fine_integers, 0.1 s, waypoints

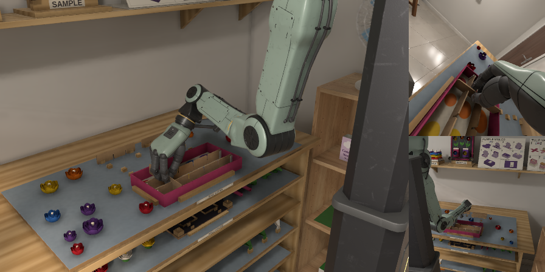R 494 -18 906, 10 6 -99, 9 99 7, 0, tips 19 48 149, 31 65 150, 8 65 150, -13 52 67. Base. Camera -256 697 1506, 59 -70 -41, -77 -64 0
49430,-1804,90616,1390,30402,991,0,1898,4808,14857,3070,6510,14992,767,6460,14967,-1346,5206,6705,0,0,0

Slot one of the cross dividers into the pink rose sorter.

49530,-1830,89904,1514,30411,959,0,2024,6393,14261,2892,5736,14639,704,5651,14581,-1343,5119,6700,81,0,0
